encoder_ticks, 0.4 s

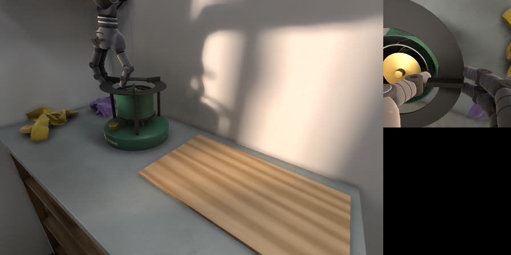R joints 130 -9 -111 81 -65 43 74, 701 306 1054, 0 5 -100, -32 95 5, 52, tips 0 -39 176, 15 35 177, -15 35 177. Torso joints 531. Camera 266 -331 1239, 75 48 -45, 56 -82 6
3523,1945,782,2965,1309,2535,2894,52,0,-39,176,15,35,177,-15,35,177,531

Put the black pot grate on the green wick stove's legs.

3524,1942,781,2963,1307,2537,2893,59,0,-44,176,15,39,178,-15,39,177,531
